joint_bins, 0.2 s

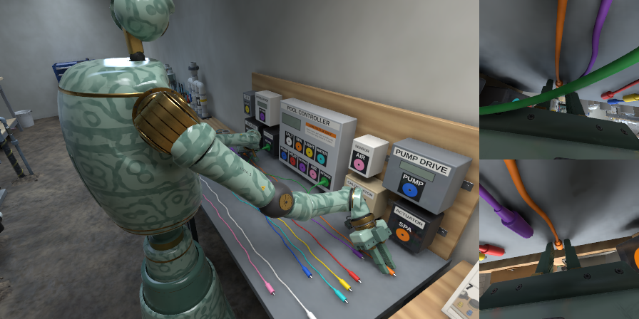R joints 42 16 -18 40 5 -92 125, 529 -486 16, 3 -71 -70, 100 5 -1, 20. L joints 33 7 -17 57 0 -102 125, 528 371 16, 14 70 -70, -98 22 2, 24. Torso joints 403. Base. Camera -39 -735 655, 38 79 -48, 89 -46 -6

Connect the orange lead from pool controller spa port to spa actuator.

128 128 128 128 128 128 128 0 128 128 128 129 128 128 128 4 128 128 128 128
